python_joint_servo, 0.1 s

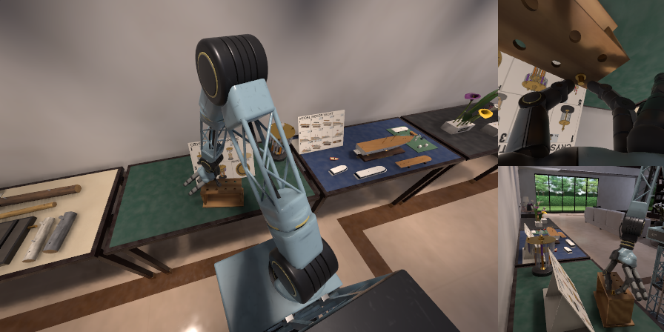R joints -12 35 4 125 -24 -3 -67, 667 173 171, 37 15 -92, -27 96 5, 22, tips 0 -24 176, 30 124 157, 0 21 178, -30 125 157. Torso joints 664. Base. Head -22 48. Camera 13 174 964, 62 -25 -74, -38 -93 0
arm.servo_j([-0.203, 0.603, 0.062, 2.177, -0.413, -0.044, -1.172])
arm.gripper.move(0.022)
arm.move_thumb(0.000, -0.024, 0.176)
arm.move_index(0.030, 0.124, 0.157)
arm.move_middle(0.000, 0.021, 0.178)
arm.move_ring(-0.030, 0.125, 0.157)
torso.move(0.664)
base.move(0.000, 0.000, 0.000)
head.move(-0.385, 0.837)

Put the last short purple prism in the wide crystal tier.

arm.servo_j([-0.212, 0.613, 0.050, 2.178, -0.412, -0.058, -1.172])
arm.gripper.move(0.013)
arm.move_thumb(0.000, -0.020, 0.176)
arm.move_middle(0.000, 0.016, 0.178)
arm.move_ring(-0.030, 0.124, 0.157)
